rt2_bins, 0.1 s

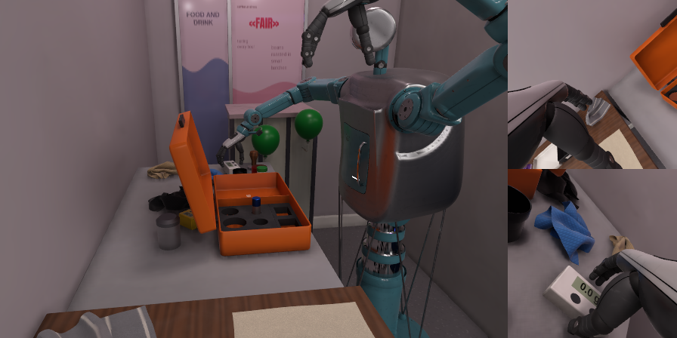R 491 -485 843, 0 0 -100, 98 19 0, 70, tips 15 4 124, 21 89 125, 4 89 125. L 372 428 1315, 0 0 -100, -100 0 0, 96, tips 15 12 123, 21 -106 124, 4 -106 125. Base. Camera 626 1099 1340, -14 -94 -31, -99 15 0

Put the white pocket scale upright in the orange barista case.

0 128 128 126 128 128 128 68 128 128 128 128 128 128 128 128 128 128 128 128 128 128 128 0 128 128 128 128 128 128 128 128 128 128 128 128
